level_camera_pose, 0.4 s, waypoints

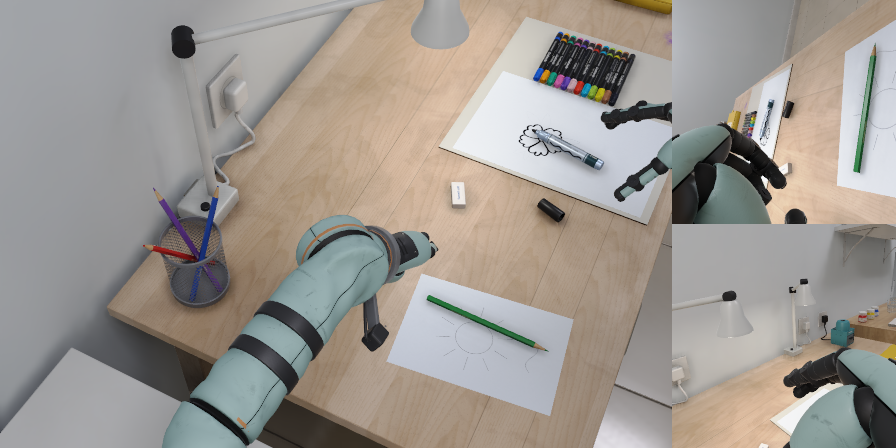R 293 627 608, -77 63 12, 6 -12 99, 81, tips 13 -10 103, 18 89 104, 3 90 105. L 63 791 576, -13 92 36, -84 9 -53, 11, tips 14 -22 91, 14 -56 92, 5 -36 62. Camera 910, -1 77 63, 100 1 0
R573657402423563512506488599081t500500500i500500500m500500500 L516698394487592536416509447011t500500500i500500500m500500500

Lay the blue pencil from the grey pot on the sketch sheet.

R573657402423563513506488599081 L490691399473578557405488472012t500501501m500501499
